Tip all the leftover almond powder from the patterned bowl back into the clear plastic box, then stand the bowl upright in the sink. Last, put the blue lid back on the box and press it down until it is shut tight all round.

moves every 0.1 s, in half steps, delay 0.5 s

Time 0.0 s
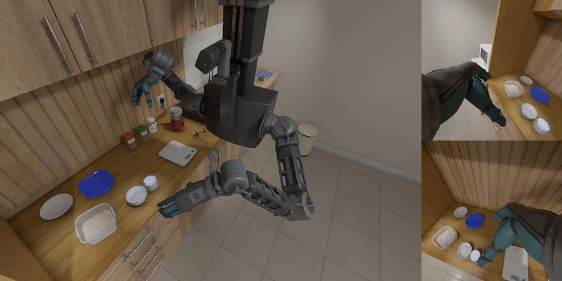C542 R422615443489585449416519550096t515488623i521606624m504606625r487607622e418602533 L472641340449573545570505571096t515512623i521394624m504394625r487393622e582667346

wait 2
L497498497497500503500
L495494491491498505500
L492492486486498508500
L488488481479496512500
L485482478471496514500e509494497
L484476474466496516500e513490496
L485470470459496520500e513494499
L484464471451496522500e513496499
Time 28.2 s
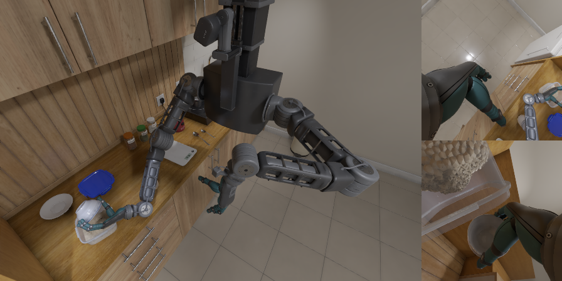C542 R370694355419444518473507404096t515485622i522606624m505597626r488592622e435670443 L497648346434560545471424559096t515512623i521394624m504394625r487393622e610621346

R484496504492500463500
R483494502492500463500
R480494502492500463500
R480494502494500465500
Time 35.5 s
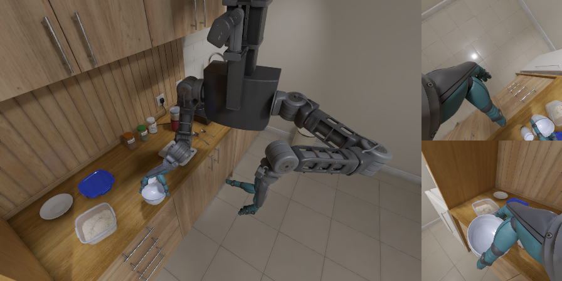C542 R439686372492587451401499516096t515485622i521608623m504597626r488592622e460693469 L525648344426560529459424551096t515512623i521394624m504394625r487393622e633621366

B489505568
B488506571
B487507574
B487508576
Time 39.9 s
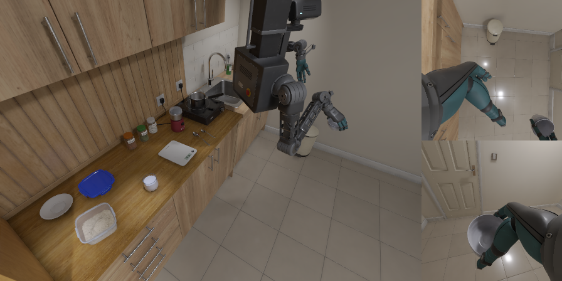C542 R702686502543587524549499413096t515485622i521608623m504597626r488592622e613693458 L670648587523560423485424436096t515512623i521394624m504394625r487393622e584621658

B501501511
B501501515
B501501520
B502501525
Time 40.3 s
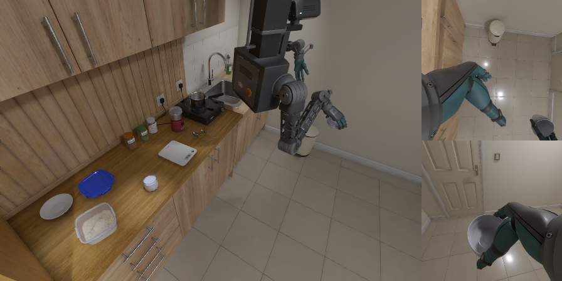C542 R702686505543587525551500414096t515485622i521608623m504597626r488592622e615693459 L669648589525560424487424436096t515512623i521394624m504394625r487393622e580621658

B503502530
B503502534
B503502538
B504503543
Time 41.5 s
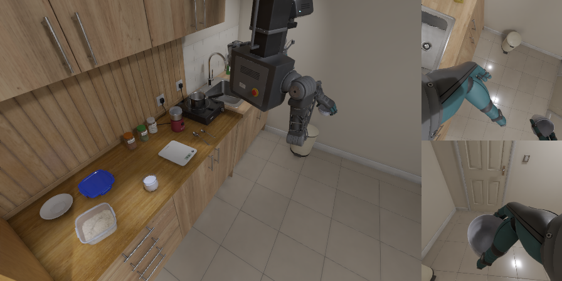C542 R703686546534587536573499431096t515485622i521608623m504597626r488592622e631693476 L648648617545560434505424435096t515512623i521394624m504394625r487393622e546621660

B514503573
B515502575
B516500578
B517499580
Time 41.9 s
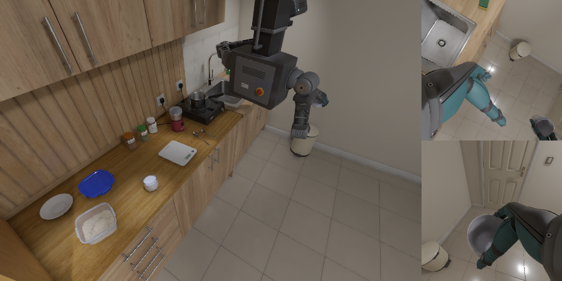C542 R699686574527587541584499446096t515485622i521608623m504597626r488592622e641693491 L631648634557560443517424437096t515512623i521394624m504394625r487393622e524621657

B519499582
B519498583
B520496584
B520495585
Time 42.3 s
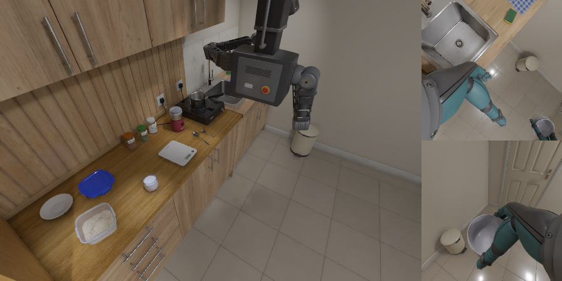C542 R688686606517587546594499466096t515485622i521608623m504597626r488592622e650693512 L609648650568560458531424442096t515512623i521394624m504394625r487393622e499621648

B520493586
B519492586
B519491587
B519489587
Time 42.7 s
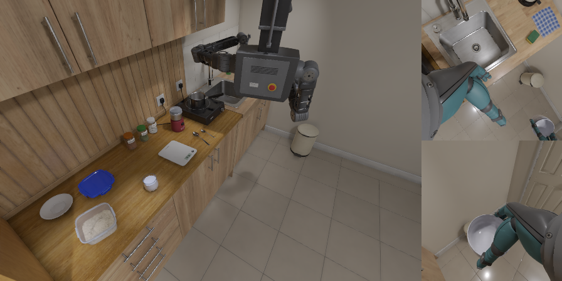C542 R671686639505587549600499491096t515485622i521608623m504597626r488592622e656693538 L583648661576560476544424452096t515512623i521394624m504394625r487393622e477621632

B518488586
B517487585
B515486585
B514486584
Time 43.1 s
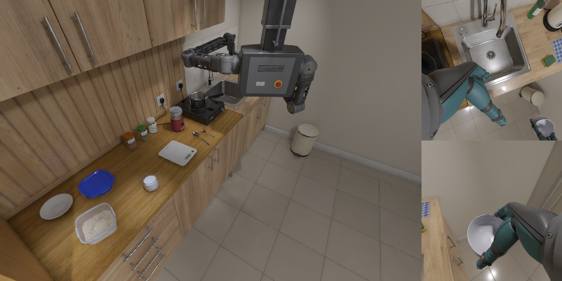C542 R647686666492587549599499517096t515485622i521608623m504597626r488592622e659693565 L556648665580560496555424465096t515512623i521394624m504394625r487393622e461621609

B513486582
B511485580
B509485579
B508486577
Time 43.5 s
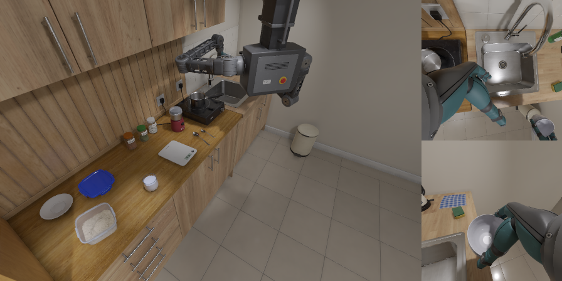C542 R618686686480587545591499542096t515485622i521608623m504597626r488592622e656693591 L531648661578560517562424481096t515512623i521394624m504394625r487393622e454621583

B507487574
B506487571
B505488569
B504488566
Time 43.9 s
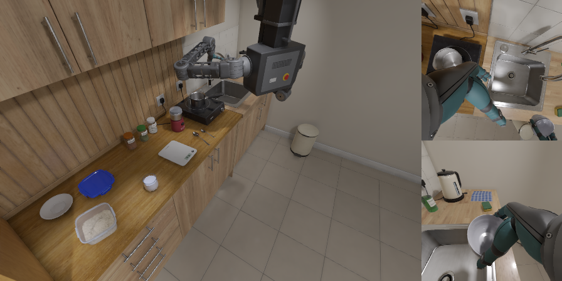C542 R590686696469587539577499563096t515485622i521608623m504597626r488592622e649693614 L512648650571560536565424497096t515512623i521394624m504394625r487393622e456621555

B502489563
B502491559
B502492556
B500492552
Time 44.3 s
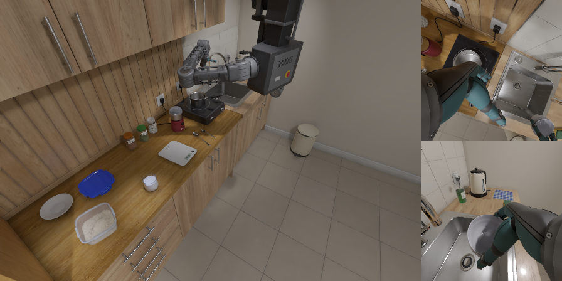C542 R563686696461587531561499579096t515485622i521608623m504597626r488592622e639693630 L498648634562560551564424511096t515512623i521394624m504394625r487393622e464621529

B500493548
B501494544
B500495540
B499496535
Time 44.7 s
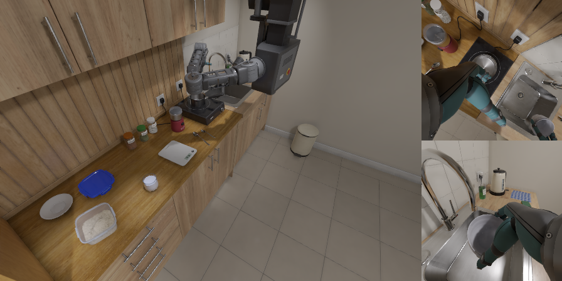C542 R542686691456587523545499589096t515485622i521608623m504597626r488592622e629693641 L489648618551560562561424523096t515512623i521394624m504394625r487393622e477621508

B500496531
B500497527
B499498522
B500498517
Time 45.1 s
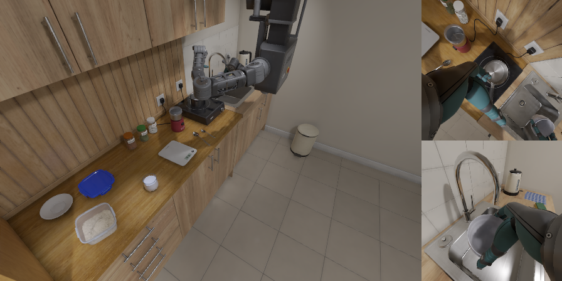C542 R527686684453587516532499595096t515485622i521608623m504597626r488592622e620693647 L485648604541560569557424532096t515512623i521394624m504394625r487393622e489621493

B500499513
B500499508
B500500504
hold
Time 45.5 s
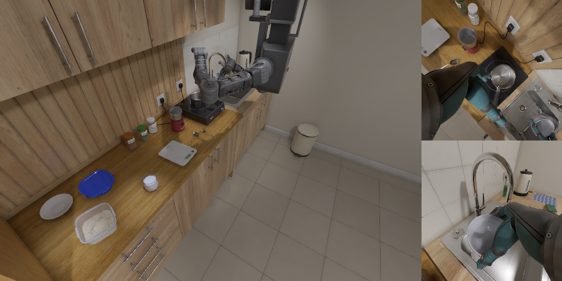C542 R518685678452587512523499597096t515485622i521608623m504597626r488592622e614693650 L484648594535560572554424537096t515512623i521394624m504394625r487393622e498621483

hold
hold
hold
hold
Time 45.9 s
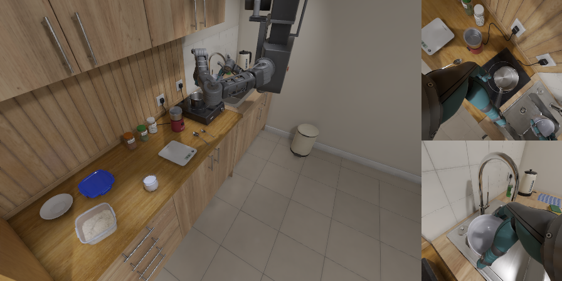C542 R515686675452587510520500598096t515485622i521608623m504597626r488592622e611693650 L483648590533560573553424539096t515512623i521394624m504394625r487393622e503621479

R511504506499502499500
R525512515499506499500
R545522526499512496500
R562530535496518493500
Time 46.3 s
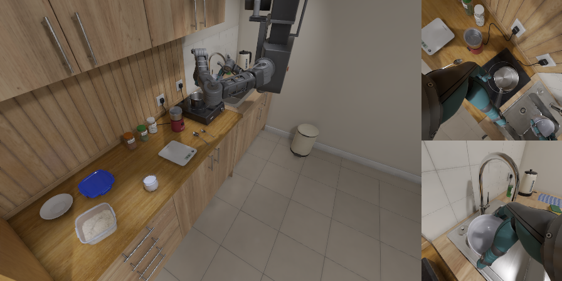C542 R515686675451587510520499598096t515485622i521608623m504597626r488592622e611693650 L483648590533560573553424539096t515512623i521394624m504394625r487393622e503621479

R574534543496520493500
R578538547497520491500e561496500
R578540550496522490500e555494503
R572540555496524490500e548494498
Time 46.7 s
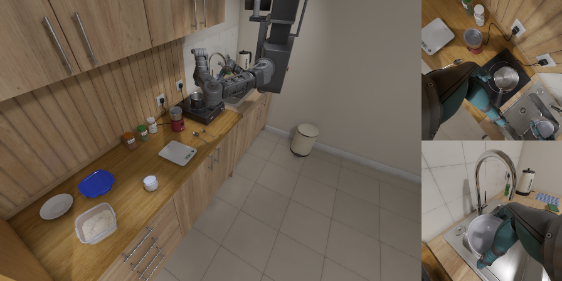C542 R519688677453587511523500597096t515485622i521608623m504597626r488592622e613694650 L483648590533560573553424539096t515512623i521394624m504394625r487393622e503621479

R567542561496524490500e537494498
R562542568496524490500e525496501
R555542572496522490500e515498505
R552546572496522490500e511496506
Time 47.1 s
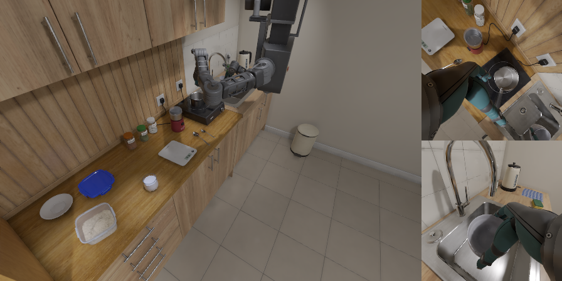C542 R535696687460590515537501593096t515485622i521608623m504597626r488592622e625694649 L484648590533560573553424539096t515512623i521394624m504394625r487393622e503621479

R544556560496520493500e508496503
R533566546497516494500e507498499
R519582526499508496500e509500492
R508592511499504499500e509500486
